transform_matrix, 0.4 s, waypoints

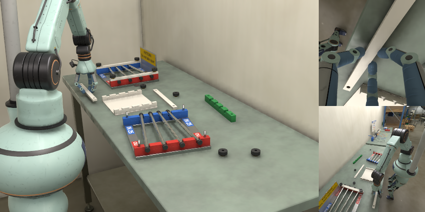R 262 487 27, 1 0 -100, 100 0 1, 24, tips 0 -22 146, 16 10 145, -15 11 145. Base. Camera -149 -1251 623, 38 85 -37, 91 -42 -4
matrix: 0.001 1.000 0.006 0.262 1.000 -0.001 0.000 0.487 0.000 0.006 -1.000 0.027; gripper: 0.024; thumb: 0.000 -0.022 0.146; index: 0.016 0.010 0.145; middle: -0.015 0.011 0.145
base: 0.000 0.000 0.000

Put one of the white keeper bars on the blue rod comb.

matrix: 0.274 0.962 0.006 0.284 0.962 -0.274 0.000 0.416 0.002 0.006 -1.000 0.073; gripper: 0.009; thumb: 0.000 -0.018 0.145; index: 0.014 0.008 0.143; middle: -0.013 0.007 0.144
